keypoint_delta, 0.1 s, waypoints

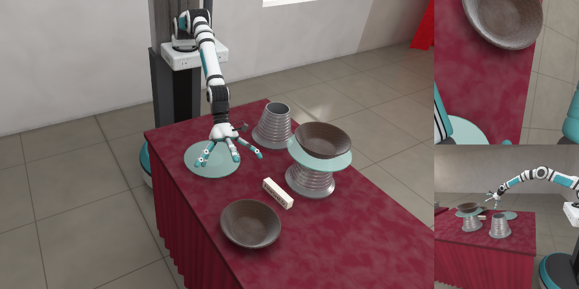R 73 790 865, 16 72 -67, -98 21 -1, 158, tips 0 -117 127, 112 -36 129, 70 96 129, -68 94 130, -112 -36 129. Base. Camera 945, 3 63 78, 100 -5 0

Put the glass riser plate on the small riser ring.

R496525495500493495501497497t500500500i500500500m500500500r499502498l499500499 B500500500
